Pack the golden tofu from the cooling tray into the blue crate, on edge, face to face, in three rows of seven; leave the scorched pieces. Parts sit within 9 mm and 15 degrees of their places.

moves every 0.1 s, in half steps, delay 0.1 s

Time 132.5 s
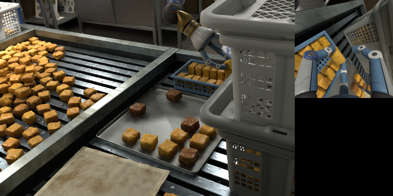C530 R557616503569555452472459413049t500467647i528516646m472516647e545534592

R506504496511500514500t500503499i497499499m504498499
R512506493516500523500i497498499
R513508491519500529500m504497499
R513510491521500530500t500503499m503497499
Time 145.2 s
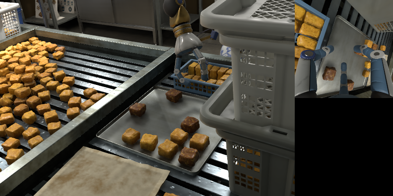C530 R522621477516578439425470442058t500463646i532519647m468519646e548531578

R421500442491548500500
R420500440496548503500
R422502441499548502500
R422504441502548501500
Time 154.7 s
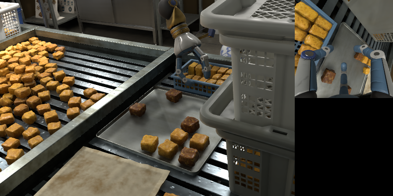C530 R527621480530575441438469428059t500462647i532518647m467519647e544534579

R431502418496542503500
R431502418503544504500
R431502416507544503500
R432502419511544505500
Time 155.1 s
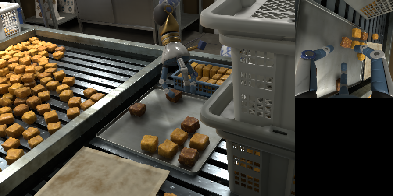C530 R511622462510577437418470451059t500462647i532518647m467519647e543537564

R433506417513544504500
R435512418515542501500
R438520421515540501500
R441526428517538501500
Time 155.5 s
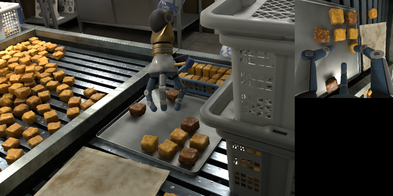C530 R494627443490585448406475477059t500462647i532518647m467519647e547545540

R451524441515532501500
R464520454511524501500
R478512472506516501500
R493506488
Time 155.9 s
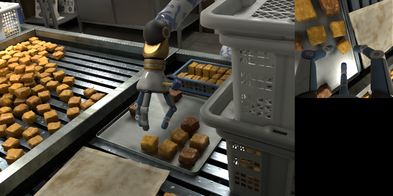C530 R487631435484589457403477490059t500462647i532518647m467519647e548561525

hold
hold
hold
R499512497500498500500
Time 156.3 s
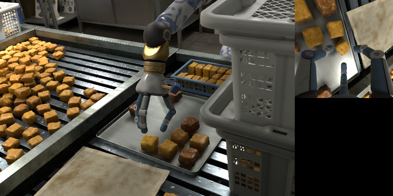C530 R487631435483589457403477490059t500462647i532518647m467519647e548561525

R498526495500496500500
R496530489500496500500
R495526487500496500500
R494520484
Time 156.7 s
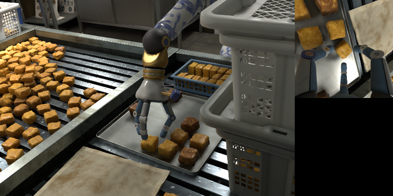C530 R486637433484589457404477487059t500462647i532518647m467519647e547567523

R493512483
R496504489
hold
hold
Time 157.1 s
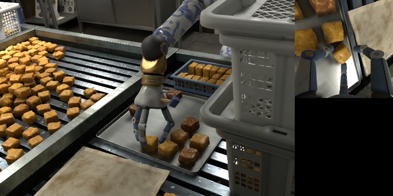C530 R486638431485589457404477487059t500462647i532518647m467519647e546571521

hold
Rt500503500i498499500m502499500
Rt500506500i496498500m504497500
Ri496498500
Rt500504500i496498500m504498500
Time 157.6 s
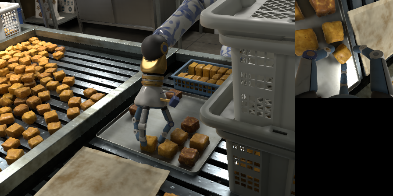C530 R486638431484589457404477487052t500467647i529517647m470517647e546571521

Ri499499500m502499500
hold
R500496500t500501499
R501480503497496501500
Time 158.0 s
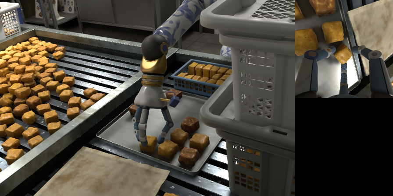C530 R486638431484589457404477487049t500467647i528516646m471517647e546571521

R502460505497492501500
R504438511496488500500
R509426518493484501500
R525434545490476502500i499500500m501498499
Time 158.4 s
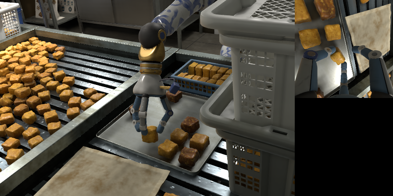C530 R487626433488587452405475480049t500468646i528516646m471517647e546562526

R543450572488468503500
R553464588484462501500t500501500
R558474592485460499500
R559484595486460498500
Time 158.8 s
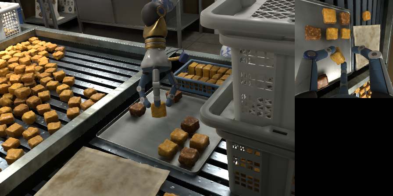C530 R498617450500580441414470459049t500467646i527516646m471516646e546541549

R559490595487460496500
R556496596486460493500e482482602
R556502596486460493500e480494597
R556504596486458493500
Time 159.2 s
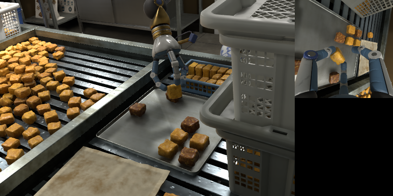C530 R511615471520573434428465439049t500467647i527516646m471516646e543535572

R555506593486458491500
R554506595485458489500
R554506595486458487500
R553504594488460488500
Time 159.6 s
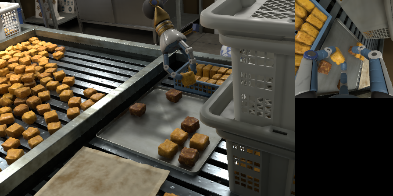C530 R526616495547562437450461423048t500468647i527516646m471516646e542536587

R552504591488460488500
R547504582491462487500
R541504573493468488500
R531504557495476491500
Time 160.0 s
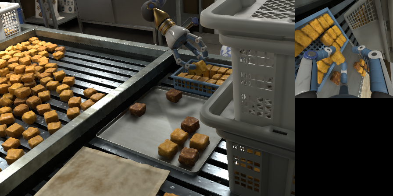C530 R535616510564554446465458416048t500468647i527516646m471516646e541539597

R521504539497482492500
R510502520
R503500508501496498500
hold
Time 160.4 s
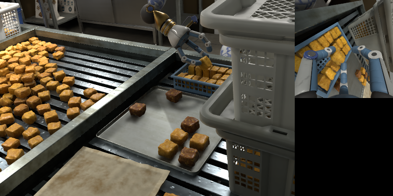C530 R539616516570551451471458414048t500468647i527516646m471516646e540540598

hold
hold
hold
R504502495506500510500t500503499i498499499m503498499
R511506492515500520500
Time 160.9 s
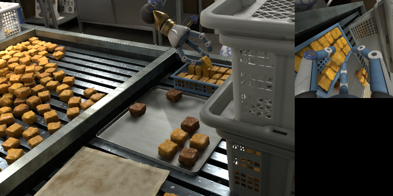C530 R539617516570552451471458414048t500468647i527516646m471516646e541539597

R514506489520500527500
R513506491521500530500i499499500
R513508491520500532500t500502500
R514512489520500532500
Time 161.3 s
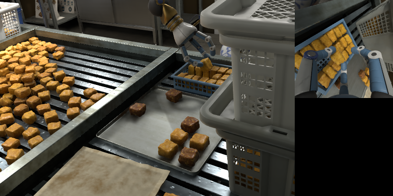C530 R541619514557572461480466408046t500469646i525515646m472516646e552528590

R514516489523500531500
R517518488521502530500
R516522490519502529500
R513526491517500526500t500503500i499500500m503497500
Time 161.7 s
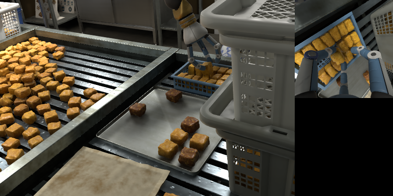C530 R544623512537589474486478404045t500469646i525514646m472516646e564522581

R511524492512500517500
R509520495506500510500
R506512496
hold
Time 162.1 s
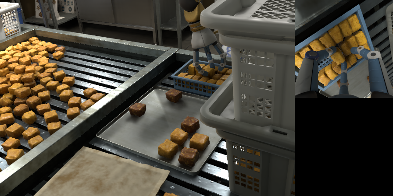C530 R546629511527594481488484402044t500469647i524514646m473516647e565521577

hold
Rt500502499m502498499
Rt500501500m501499500
R499498502t500499500m499500500
Rt500498500i501501500m498501500
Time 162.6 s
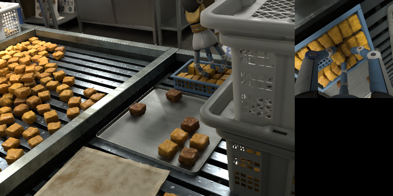C530 R546629511527594481488484402044t500469647i524514646m473516647e566521577

Rt500498500i502501500m498501500
Rt500497500i503502500m498501500
Rt500493500i506503500m495503500
Rt500493500i506503501
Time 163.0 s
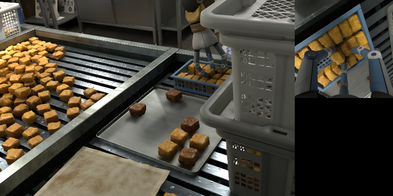C530 R546629511527594481488484402049t500467647i526516646m470517647e566521577

R500500500t500493500
Rt500494500
Ri502501500m497501500
hold
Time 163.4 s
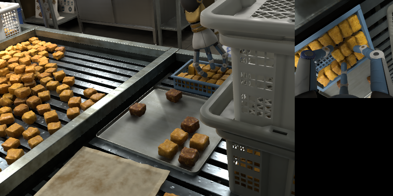C530 R546629511527594481488484402060t500460646i532518647m468519646e566521577

R498494499500502500500
R497476496497510496500t500500501
R494462490495518493500t500502500m501500500
R483466470492528489500t500503500
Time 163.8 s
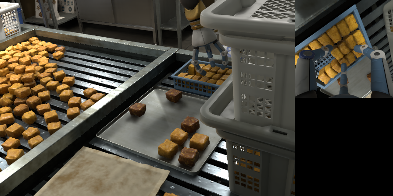C530 R545623509528593476478482404061t500460647i533519646m466519646e569520578

R470482446486538487500e469512505
R463494429483544485500e454520503
R462498426482548487500e457520497
R462500422480548491500e466518493
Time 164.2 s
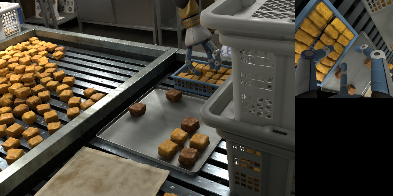C530 R538621495527587459449476417060t500462647i533519646m467519646e560523578

R462502422481550493500
R462502422483552494500
R464500423486552498500
R464502423488552501500
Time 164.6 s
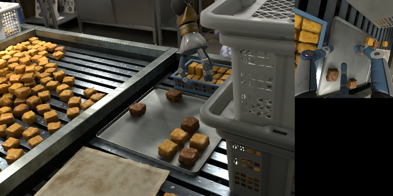C530 R529622477511581442421472446060t500462647i533519646m467519646e556526573

R465502421490552502500
R465502421493554501500
R466504422495554502500
R468510423496552503500
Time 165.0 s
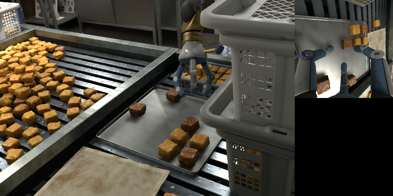C530 R519623458484578440405470487060t500462647i533519646m467519646e561527557

R469516425498552504500
R470520428498550504500
R474522434498544504500
R479520448500536504500
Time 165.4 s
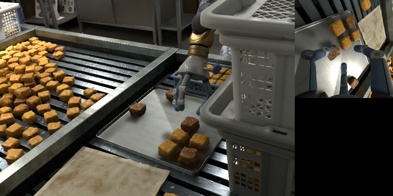C530 R512628443464578449407469520060t500462647i533519646m467519646e575534533

R485516462500526504500
R492508479499514502500
R496502494499506502500
hold
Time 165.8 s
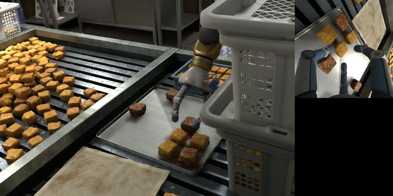C530 R510630440458577452409468528060t500462647i533519646m467519646e582539523

hold
R500500500
hold
R500506500
R499518497
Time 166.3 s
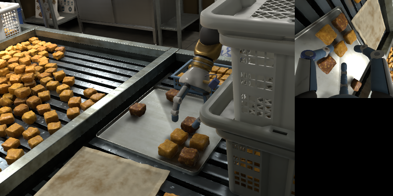C530 R510630440458577452410468528060t500462647i533519646m467519646e582539523

R496528494
R493532492
R490526489
R487516485
